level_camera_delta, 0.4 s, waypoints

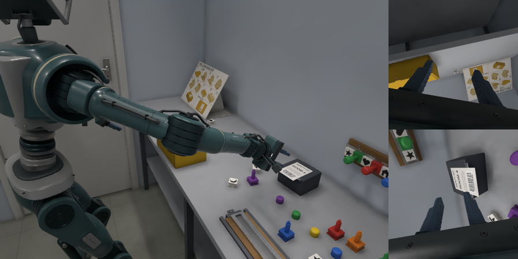R 320 529 833, 73 52 44, -45 85 -26, 36. L -371 564 1217, 59 66 46, -23 -40 88, 70. Base. Camera 1456, 0 44 90, 100 0 0

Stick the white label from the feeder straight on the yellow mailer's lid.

R500500500 L500500500500500500500 B499496507
